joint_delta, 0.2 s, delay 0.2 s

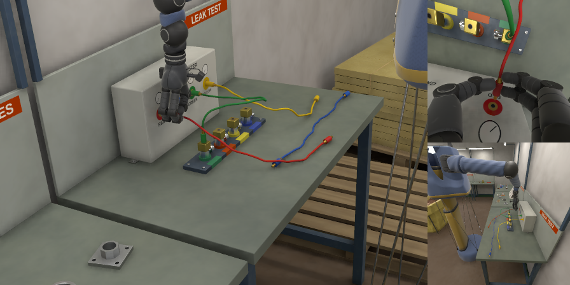R joints 87 30 -113 93 -65 -9 66, 789 -162 131, 8 -2 -100, 6 100 -2, 8, tips 0 -17 158, 15 14 159, -15 14 160. Torso joints 932. Base. Camera 141 1365 852, 30 -85 -44, -95 -30 -7

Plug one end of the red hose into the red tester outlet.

R499493502465503521479492t500511494i500491496m500490495 T502 B500500500
